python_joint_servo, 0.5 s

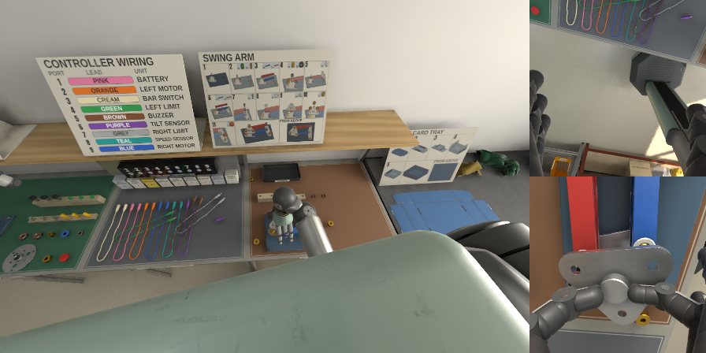R joints -14 -5 -5 113 -37 -102 -140, 360 -139 895, 0 -2 -100, -100 -1 0, 19, tips 0 -21 129, 23 78 145, 0 16 130, -23 79 145. L joints 9 139 5 117 -77 50 -148, 361 429 1403, 0 0 -100, 0 -100 0, 126, tips 0 76 145, 23 -74 147, 0 -74 147, -23 -74 147. Torso joints 924. Base. Head -13 56. Camera 121 -14 1638, 54 -13 -83, -22 -97 0
right.servo_j([-0.238, -0.094, -0.083, 1.973, -0.651, -1.786, -2.451])
right.gripper.move(0.019)
right.move_thumb(0.000, -0.021, 0.129)
right.move_index(0.023, 0.078, 0.145)
right.move_middle(0.000, 0.016, 0.130)
right.move_ring(-0.023, 0.079, 0.145)
left.servo_j([0.158, 2.425, 0.096, 2.045, -1.344, 0.868, -2.590])
left.gripper.move(0.126)
left.move_thumb(0.000, 0.076, 0.145)
left.move_index(0.023, -0.074, 0.147)
left.move_middle(0.000, -0.074, 0.147)
left.move_ring(-0.023, -0.074, 0.147)
torso.move(0.924)
base.move(0.000, 0.000, 0.000)
head.move(-0.227, 0.976)

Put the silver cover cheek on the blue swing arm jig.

right.servo_j([-0.239, -0.102, -0.083, 1.970, -0.657, -1.788, -2.461])
right.gripper.move(0.004)
right.move_thumb(0.000, -0.013, 0.124)
right.move_middle(0.000, 0.002, 0.122)
right.move_ring(-0.023, 0.078, 0.145)
left.servo_j([0.159, 2.425, 0.095, 2.045, -1.344, 0.868, -2.590])
head.move(-0.225, 0.976)
